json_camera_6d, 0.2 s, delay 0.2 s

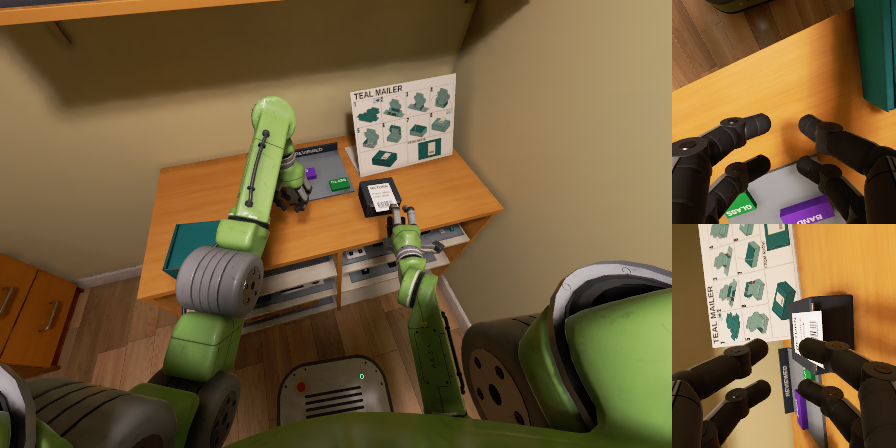R 173 -25 694, 3 -64 77, 0 77 64, 22, tips 19 -19 147, 18 19 146, -18 19 147, -18 -19 147. L -121 -60 683, 0 56 83, -99 -14 9, 20, tips 19 18 146, 18 -18 147, -18 -18 147, -18 19 147. Base. Camera 1468, -1 -56 -83
{"right": {"position": [0.173, -0.025, 0.694], "rotation": [1.000, 0.020, -0.021, -0.002, 0.772, 0.635], "gripper": 0.022, "thumb": [0.019, -0.019, 0.147], "index": [0.018, 0.019, 0.146], "middle": [-0.018, 0.019, 0.147], "ring": [-0.018, -0.019, 0.147]}, "left": {"position": [-0.121, -0.060, 0.683], "rotation": [-0.166, 0.818, -0.551, -0.986, -0.138, 0.092], "gripper": 0.020, "thumb": [0.019, 0.018, 0.146], "index": [0.018, -0.018, 0.147], "middle": [-0.018, -0.018, 0.147], "ring": [-0.018, 0.019, 0.147]}, "base": [0.000, 0.000, 0.000]}

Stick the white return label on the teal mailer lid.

{"right": {"position": [0.169, -0.026, 0.693], "rotation": [1.000, 0.020, -0.024, 0.000, 0.772, 0.636], "gripper": 0.022, "thumb": [0.019, -0.019, 0.147], "index": [0.018, 0.019, 0.146], "middle": [-0.018, 0.019, 0.146], "ring": [-0.018, -0.019, 0.146]}, "left": {"position": [-0.125, -0.059, 0.683], "rotation": [-0.166, 0.819, -0.549, -0.986, -0.135, 0.096], "gripper": 0.020, "thumb": [0.019, 0.018, 0.147], "index": [0.018, -0.019, 0.147], "middle": [-0.018, -0.019, 0.147], "ring": [-0.018, 0.019, 0.147]}, "base": [0.000, 0.001, 0.000]}
